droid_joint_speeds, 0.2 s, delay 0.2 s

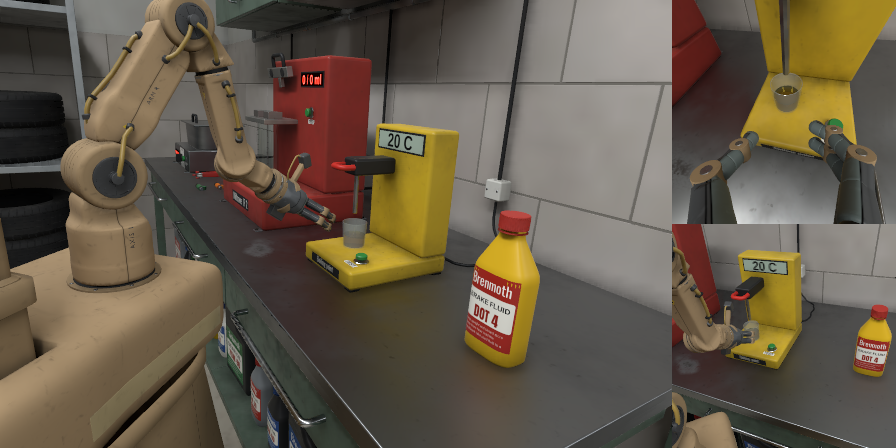R joints 30 23 143 13 -48 102, 391 -193 1002, 71 -42 -57, -51 -86 0, 50, tips 0 -33 122, 10 31 123, -10 32 123. Torso joints 491. Camera -411 -453 1244, 92 25 -29, 28 -96 4

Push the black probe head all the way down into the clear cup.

[-0.04, -0.36, -0.83, -0.74, 2.03, -0.32, 0.67, 0.000, 0.015, 0.000, 0.000, -0.014, 0.000, 0.000, -0.014, 0.000, 0.000]
